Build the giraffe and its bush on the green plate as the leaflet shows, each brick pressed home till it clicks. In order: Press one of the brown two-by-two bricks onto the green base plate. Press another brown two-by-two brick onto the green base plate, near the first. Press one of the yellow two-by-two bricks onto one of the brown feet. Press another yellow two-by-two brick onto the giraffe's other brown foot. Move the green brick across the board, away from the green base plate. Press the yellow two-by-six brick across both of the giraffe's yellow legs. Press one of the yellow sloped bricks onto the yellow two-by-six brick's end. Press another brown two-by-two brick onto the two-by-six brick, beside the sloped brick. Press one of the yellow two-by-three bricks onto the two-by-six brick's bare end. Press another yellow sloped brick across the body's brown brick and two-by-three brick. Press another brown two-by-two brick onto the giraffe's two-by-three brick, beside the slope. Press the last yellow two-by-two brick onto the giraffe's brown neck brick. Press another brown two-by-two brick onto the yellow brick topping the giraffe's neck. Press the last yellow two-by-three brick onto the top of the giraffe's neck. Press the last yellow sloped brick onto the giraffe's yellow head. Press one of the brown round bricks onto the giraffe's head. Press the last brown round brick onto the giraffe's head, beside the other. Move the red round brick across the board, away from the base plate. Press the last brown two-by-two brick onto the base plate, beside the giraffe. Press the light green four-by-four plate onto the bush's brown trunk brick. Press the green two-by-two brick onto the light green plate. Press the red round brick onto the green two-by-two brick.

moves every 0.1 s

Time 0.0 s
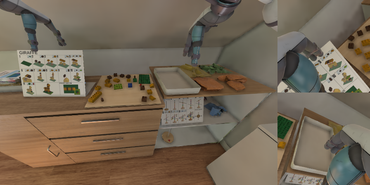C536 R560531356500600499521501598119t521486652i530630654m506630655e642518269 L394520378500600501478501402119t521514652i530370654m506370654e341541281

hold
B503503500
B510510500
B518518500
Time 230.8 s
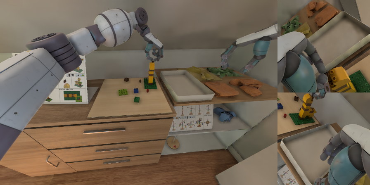C536 R613541353500600499446500584045t521525653i530590654m506590654e661539239 L529551413495600503400495502000t524455634i528433636m508444579e430522339

L501503500
hold
L501502500
hold
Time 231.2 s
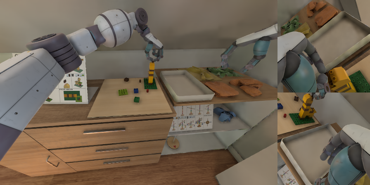C536 R613541353500600499446500584045t521525653i530590654m506590654e661539239 L529552413495600503400495502000t524455634i528433636m508444579e430523339

L500502500
L499502500
hold
hold
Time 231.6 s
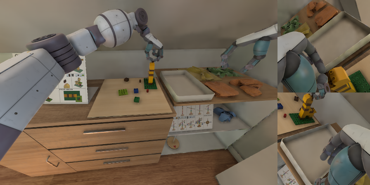C536 R613541353500600499446500584045t521525653i530590654m506590654e661539239 L529552413495600503400495502000t524455634i528433636m508444579e429523339

L500503500
L501504500
L500506500t501495497
L500507501
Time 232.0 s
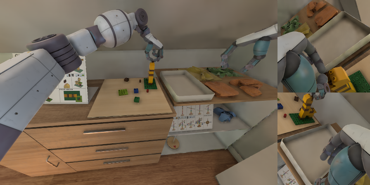C536 R613541353500600499446500584045t521525653i530590654m506590654e661539239 L529552413495600503400495502000t524456634i528433635m508444579e429523339

L500508501
L500509500
L500501501
hold
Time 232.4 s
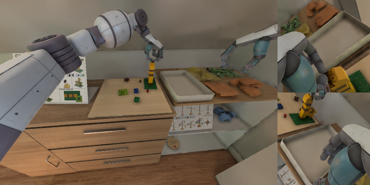C536 R613541353500600499446500584045t521525653i530590654m506590654e661539239 L529552413495600502400495502000t524456633i528433635m508444579e430523339

hold
hold
hold
hold
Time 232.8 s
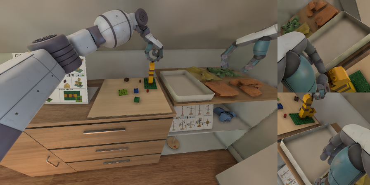C536 R613541353500600499446500584045t521525653i530590654m506590654e661539239 L529552413495600502400495502000t524456633i528433635m508444579e430523339

L500501500
L500499500
L500498500
L501497500
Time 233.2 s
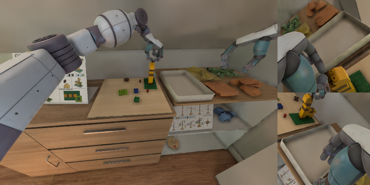C536 R613541353500600499446500584045t521525653i530590654m506590654e661539239 L529552413495600502400495502000t524456633i528433635m508444579e430523339

L502498500499500500500
L502500499
hold
L500502499
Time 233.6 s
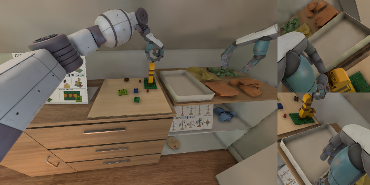C536 R613541353500600499446500584045t521525653i530590654m506590654e661539239 L529552412495600501400495502000t524456633i528433636m508444579e431523339

L500503499
hold
L501502500
hold
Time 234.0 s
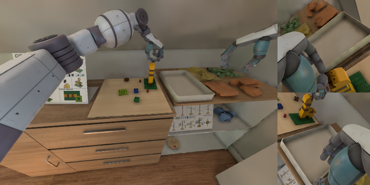C536 R613541353500600499446500584045t521525653i530590654m506590654e661539239 L530552412495600502400495502000t524456633i528433635m508444579e430523339

L500502500
Lt502495498
L499500500
L499501500
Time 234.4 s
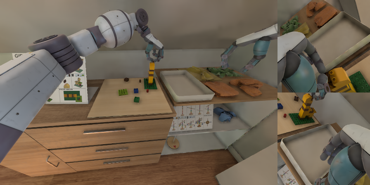C536 R613541353500600499446500584045t521525653i530590654m506590654e661539239 L530553412495600501400495502000t524456633i528433636m508444579e430524339

L500502500
L500503500
L500505500
L500506500
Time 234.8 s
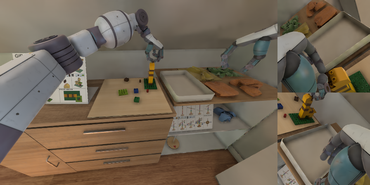C536 R613541353500600499446500584045t521525653i530590654m506590654e661539239 L529553412495600502400495502000t524456633i528433635m508444579e430524339

L500506500
L500507500
L500508500
L500500501
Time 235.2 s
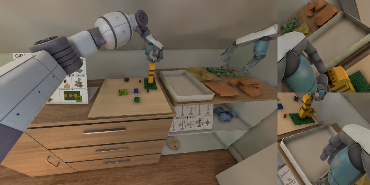C536 R613541353500600499446500584045t521525653i530590654m506590654e661539239 L529554412495600502400495502000t524456633i528433635m508444579e430525339

L501500501i500503500
hold
hold
hold
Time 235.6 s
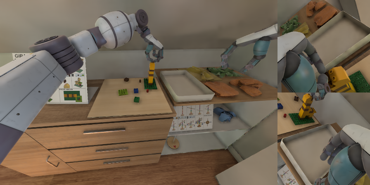C536 R613541353500600499446500584045t521525653i530590654m506590654e661539239 L529553412495600501400495502000t525456634i528433635m508444579e430524339

L500501500
L500500500
L500498500
L500496500
L501494500
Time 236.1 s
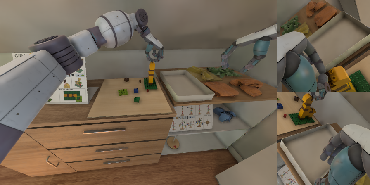C536 R613541353500600499446500584045t521525653i530590654m506590654e661539238 L529552412495600501400495502000t525455633i527433636m508444579e430524339

L501494499501500500500t501494497i501504498
hold
L500500498
L500502499
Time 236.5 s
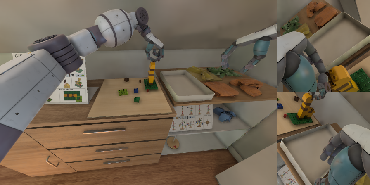C536 R613541353500600499446500584045t521525653i530590654m506590654e661539239 L530552412495600502400495502000t525455633i528433637m508444579e430524339

L500503499
hold
L501500500
L500499500
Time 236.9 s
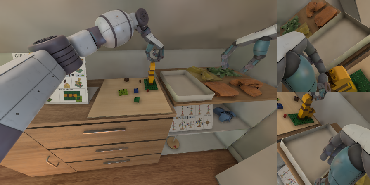C536 R613541353500600499446500584045t521525653i530590654m506590654e661539239 L530552412495600502400495502000t525455633i528433637m508444579e430524339

L499500500
hold
L499500500
L500500500
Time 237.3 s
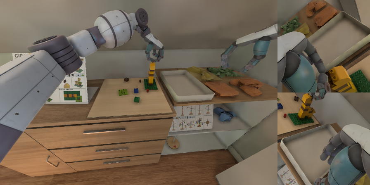C536 R613541353500600499446500584045t521525653i530590654m506590654e661539239 L529552412495600502400495502000t525455633i528433637m508444579e430524339

L501501500
L501503500
L500504500
L500505500
